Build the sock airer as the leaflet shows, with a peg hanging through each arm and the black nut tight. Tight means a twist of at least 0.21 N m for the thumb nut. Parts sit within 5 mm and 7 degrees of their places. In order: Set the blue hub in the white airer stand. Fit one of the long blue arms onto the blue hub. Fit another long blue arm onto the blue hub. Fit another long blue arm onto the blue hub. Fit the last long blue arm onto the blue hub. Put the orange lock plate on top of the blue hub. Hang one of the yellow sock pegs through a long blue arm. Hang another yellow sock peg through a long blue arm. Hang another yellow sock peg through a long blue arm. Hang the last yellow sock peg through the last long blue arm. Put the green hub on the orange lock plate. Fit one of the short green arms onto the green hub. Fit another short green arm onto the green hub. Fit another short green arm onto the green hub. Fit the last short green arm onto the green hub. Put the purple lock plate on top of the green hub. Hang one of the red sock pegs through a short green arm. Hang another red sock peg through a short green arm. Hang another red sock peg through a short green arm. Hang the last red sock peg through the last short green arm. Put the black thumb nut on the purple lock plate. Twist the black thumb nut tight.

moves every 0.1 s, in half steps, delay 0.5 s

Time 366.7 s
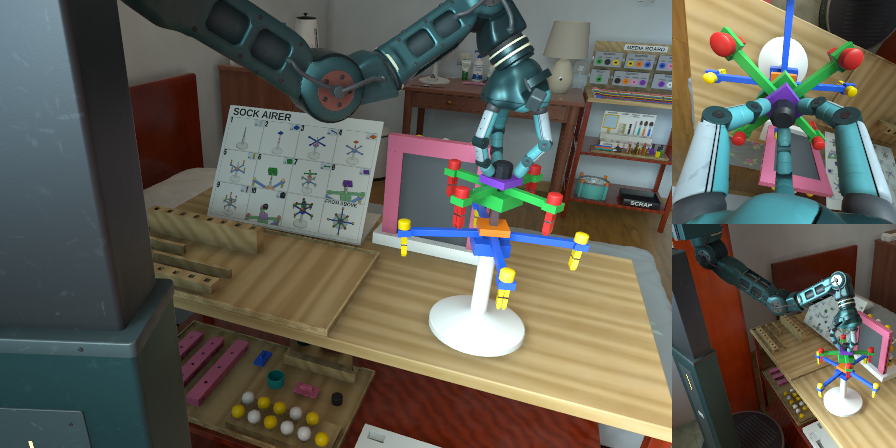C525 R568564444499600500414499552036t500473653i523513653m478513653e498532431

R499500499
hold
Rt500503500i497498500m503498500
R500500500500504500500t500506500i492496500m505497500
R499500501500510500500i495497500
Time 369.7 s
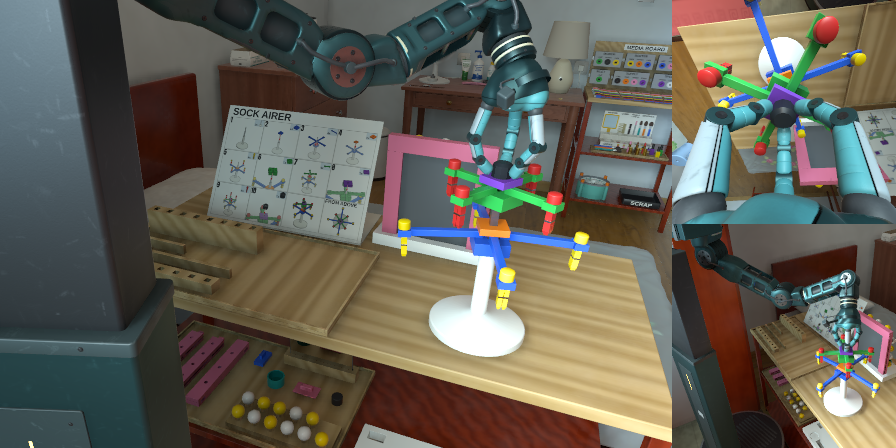C525 R568564444500600500436500577032t500475653i521512653m479512653e501525434

R500500500500496500500
hold
hold
R499500499500506500500t500503500i497498500m503498500
R499500499500510500500t500506500i495497500m505497500
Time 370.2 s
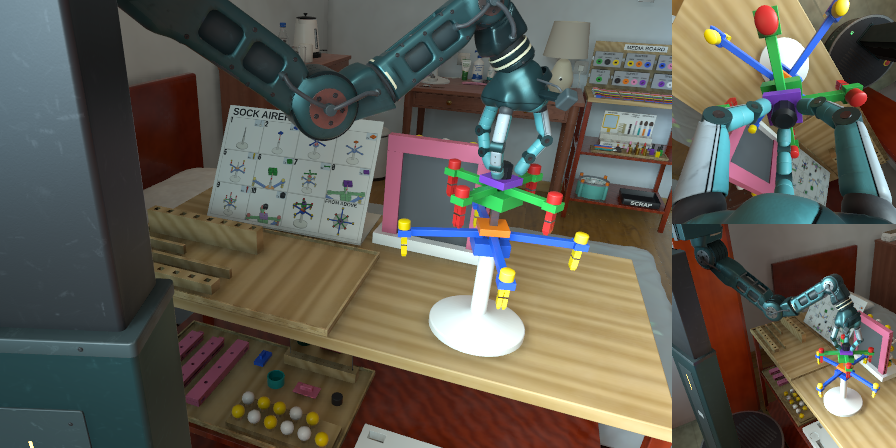C525 R568564444500600500400500501036t500473653i523513653m477513653e496537426

R499500501500520500500i495497500
R499500501500538500500t500506500i495497500m505497500
R499500501499570501500t500502499i496498498m503498499
R499500501499600501500t500506497i492495496m508496496
R501500501500616500500t500510495i489493494m511493494
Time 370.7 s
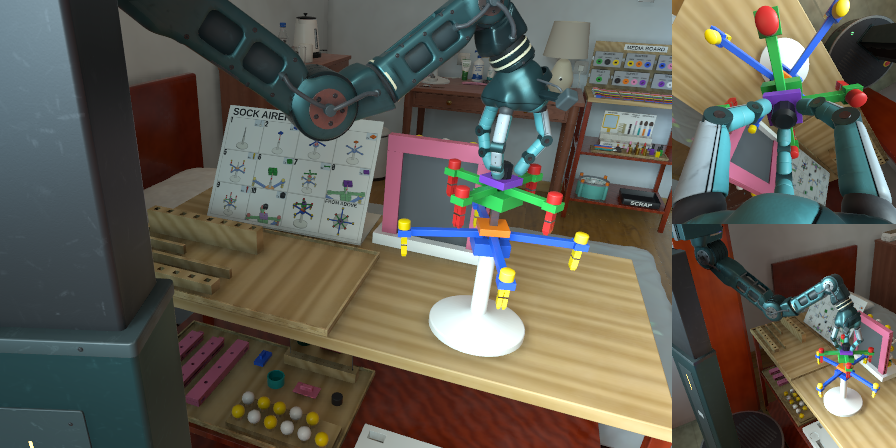C525 R568564444500600500400500504033t500475653i521512653m479512653e496537426

R501500501500616500500t500509496i492495496m508495496
R501498499499606499500
R500498500499592499500t500509496i491494495m509495495
R500498500500576500500t500510496i489493495m511493495
R500498497500544500500t500511495i489493494m511493494
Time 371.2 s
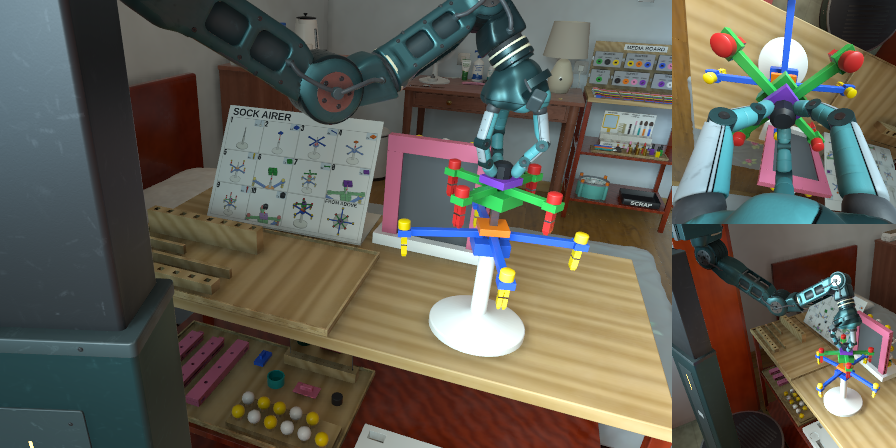C525 R568564444500600500420499560026t500478653i518510653m482510653e497533430

R499498499500516500500
Ri489493494m511493494
Rm511493495
hold
Rt500510496i490493495m510493495
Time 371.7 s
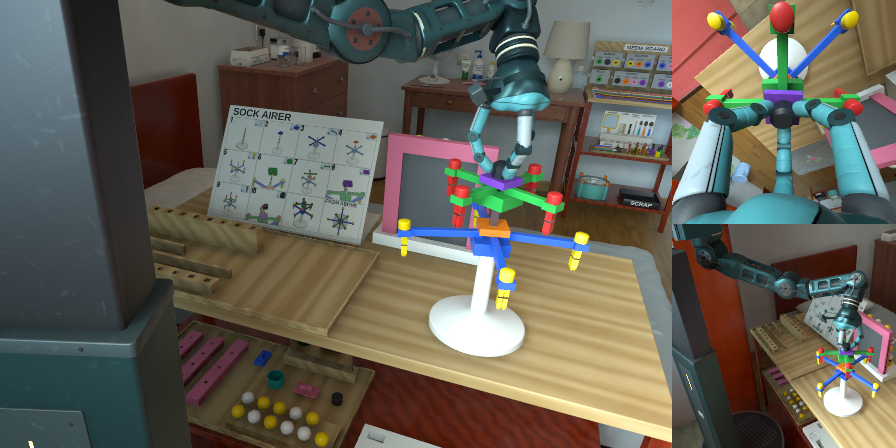C525 R568564444500600500491500600025t500478653i518510652m482510652e506513436

R497498497500498500500t500504498i496497498m504497498
R497498497500494500500t500499500i501500500m500500499
R499498499500486500500t500499500m499500500
R499498499500472500500t500498500i501501500m499501500
R499500499500442500500t500498500i502501500m499501500
R500500500500408500500t500497500i503502500m497501500
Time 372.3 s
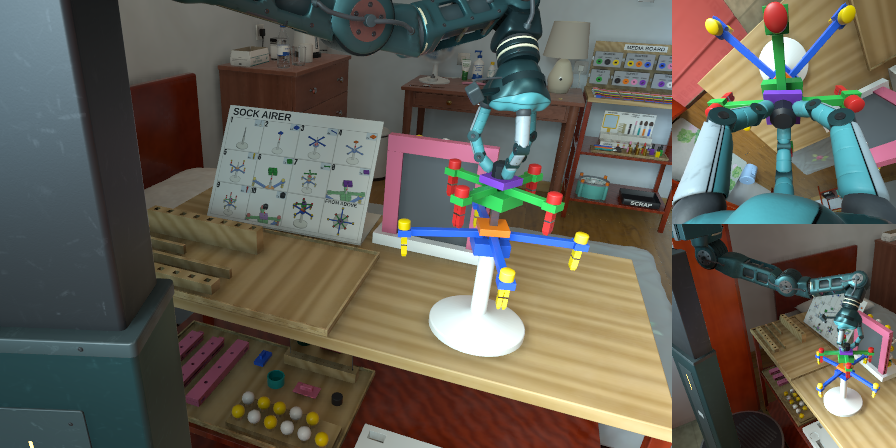C525 R568564444500600500493500600025t500478652i518510652m482510652e506511436

R500500500500388500500t500498500
R499500499500384500500i502501500
R499500499499416499500m499501500
R500500497499464499500
R500500500500492500500
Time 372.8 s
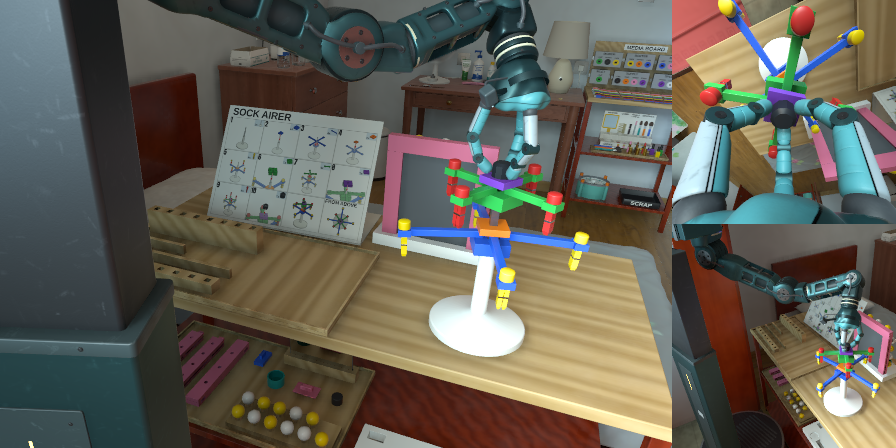C525 R568564444500600500460500592031t500475653i521512653m480512652e503519435

hold
Rt500501500i499499500m501499500
R500500500500504500500t500507500i495497500m504497500
R499498499500508500500t500505500
R499498499500518500500t500505500i495497500m504497500
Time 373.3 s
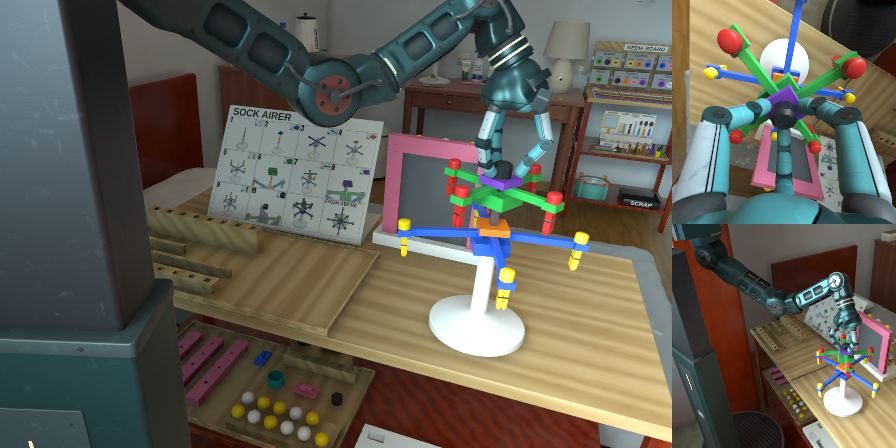C525 R568564444500600499410501544036t500473653i523513653m478513652e497534430

R500500500500530500500t500501499i498499499m501499499
R500500503501558501500t500506498i493496497m507496497
R499500501501592501500t500509496i489494494m511494494
R500500500500602500500m510494495
R497500500499596499500t500510496i489493495
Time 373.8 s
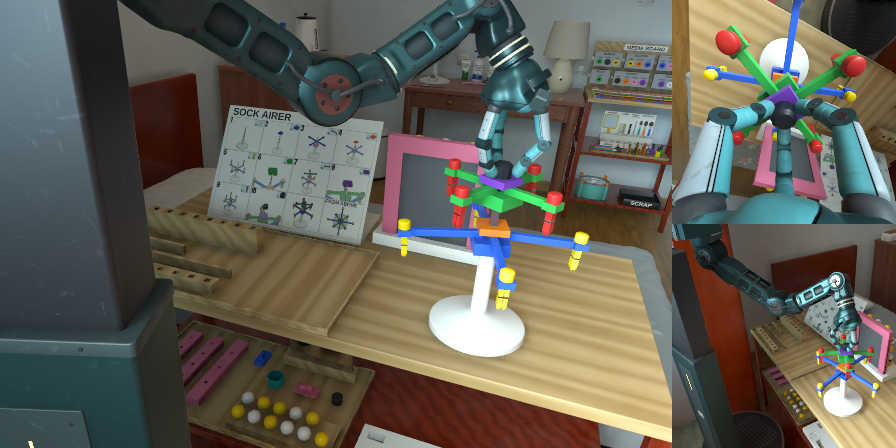C525 R568564444500600500412500548028t500478653i520511653m480511653e497533430

R499498501499584499500t500511496i487492494m511493495
R501498501499554501500t500511495i486492493m514492493
R500498500499522501500t500512494
R499498499m512492494
Rm511493495
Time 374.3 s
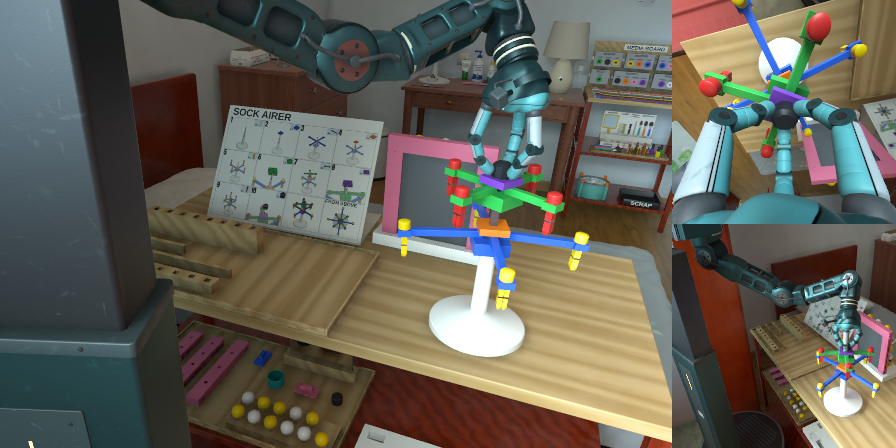C525 R568564444500600501462499593025t500479652i518511652m482511652e502523434

Rt500510496i490494495m509494496
Rt500504499i496498499m504498499
Rt500499500i501500500m500500499
Rt500499500i501501500m499500500
Rt500498500i501501500m499501500
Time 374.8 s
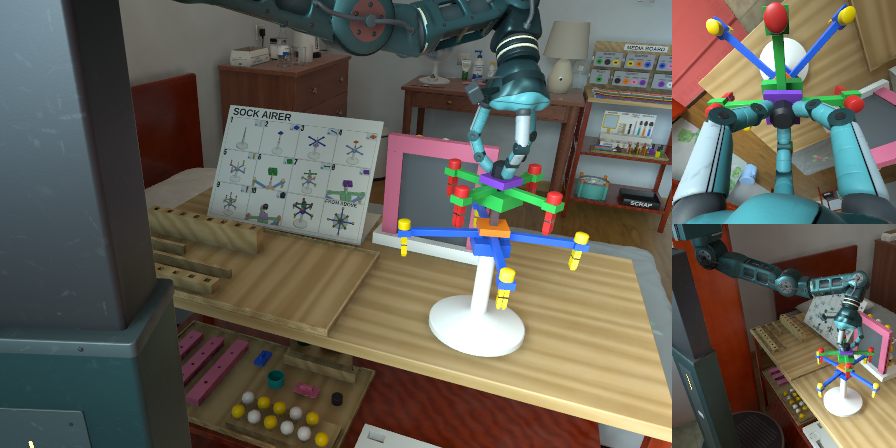C525 R568564444500600499493501600025t500478652i517510652m483510651e506511436

Rt500498500i502501500m499501500
Rt500495500i505503500m496502500
Rt500493500i508505500m491505500
hold
R500500500m495503500
hold
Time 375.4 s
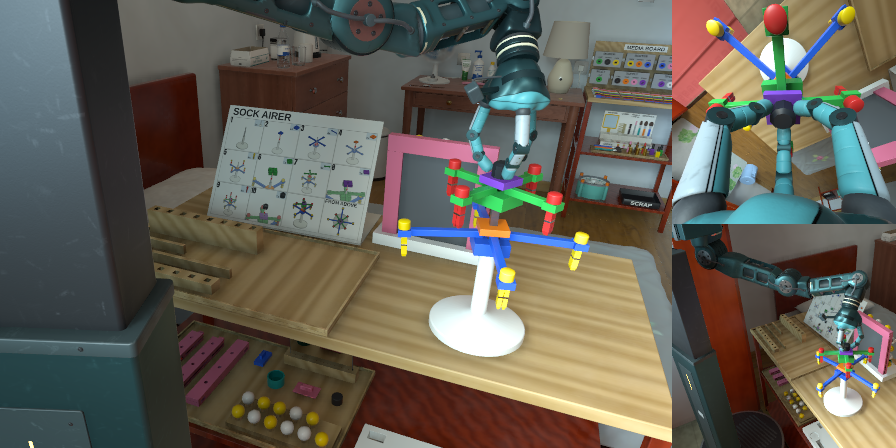C525 R568564444500600500493500600029t500476653i519511652m480511652e506511436

hold
R500498500
R500486500
R500472503500498500500
R497454518500478497500
R492442536501456492500
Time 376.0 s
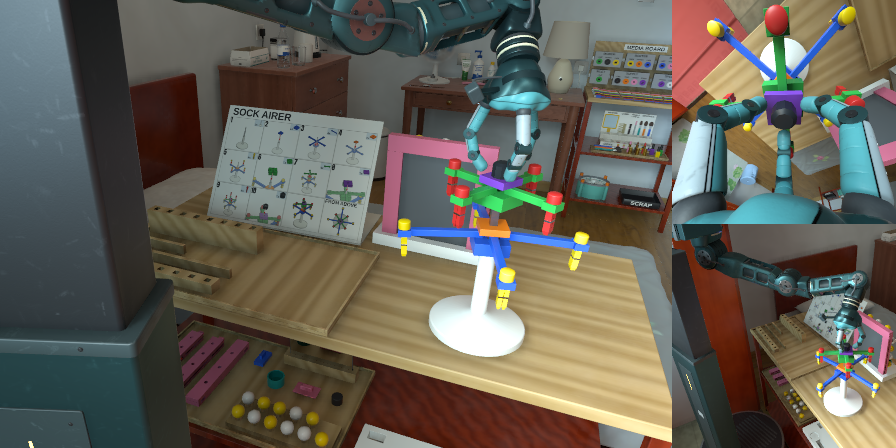C525 R568564444500600500493500600047t500468653i527516653m472516652e507511436

R477452547498444489500
R462470547497438487500
R449482545498436486500
R440486537498436483500
R436486530497436481500
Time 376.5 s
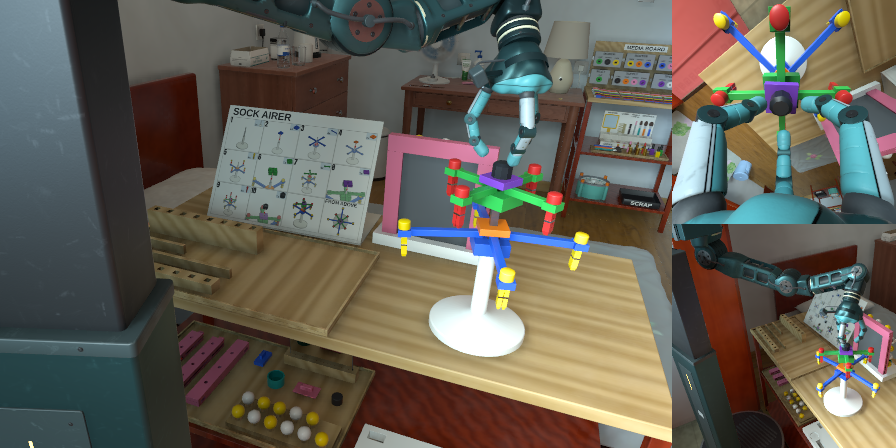C525 R568556447502600500482500598047t500468653i528516653m472516652e506511437

R436488524497440481500
R442488516497450484500
R453488510498464489500
R467492505499480493500
R481496503499492499500
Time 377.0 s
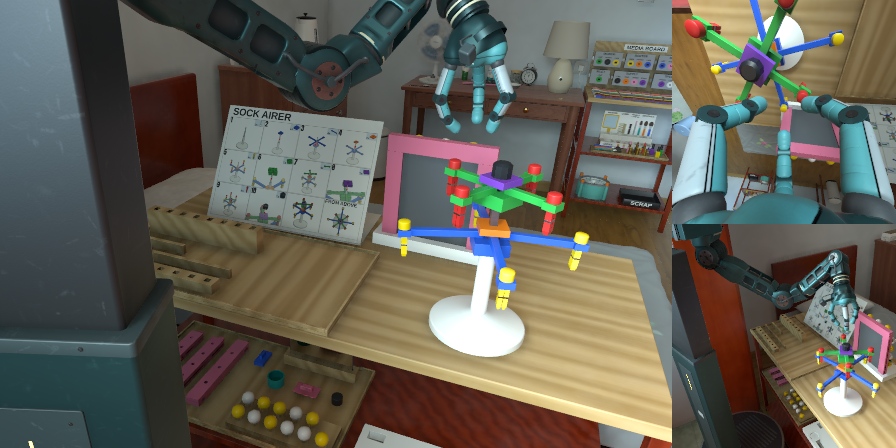C525 R557549458515599503432509573047t500468653i528516653m472516652e493531441

R491498502
hold
hold
hold
hold
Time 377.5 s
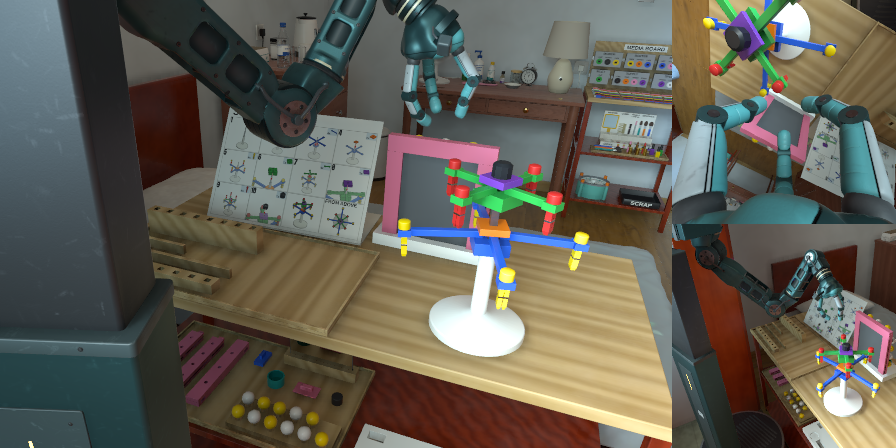C525 R544546462525596507413519545047t500468653i528516653m472516652e481545440

hold
hold
hold
hold
R500498500
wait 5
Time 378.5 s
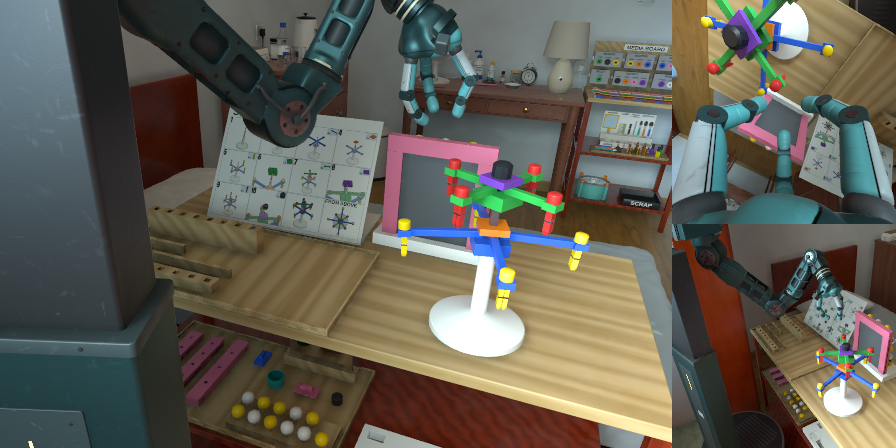C525 R544546462524597507413519545047t500468653i528516653m472516652e480545441

hold
hold
hold
hold
hold
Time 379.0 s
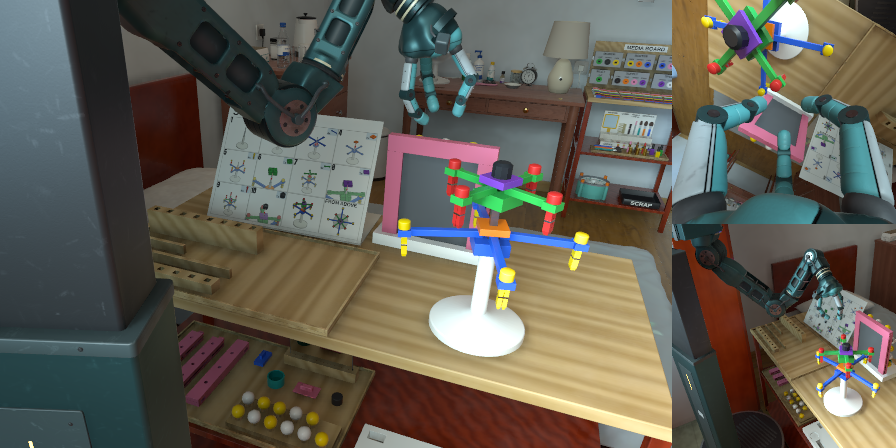C525 R544546462524597507413519545047t500468653i528516653m472516652e481545441

hold
hold
hold
hold
hold
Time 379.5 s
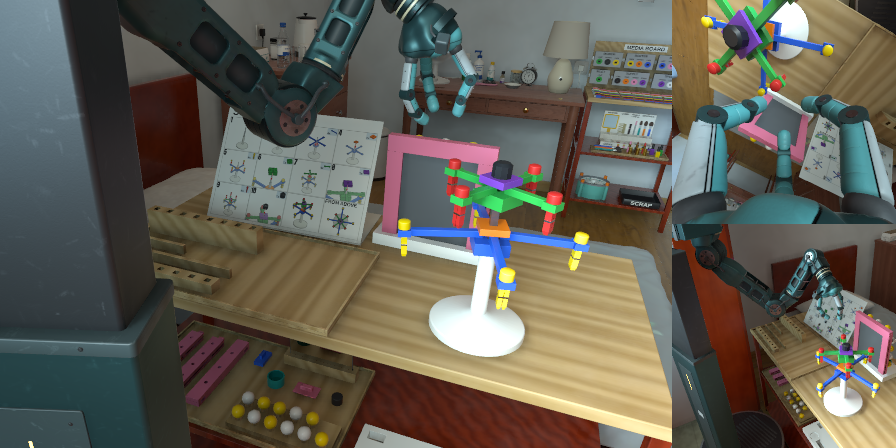C525 R544546462524597507413519545047t500468653i528516653m472516652e481545441

done
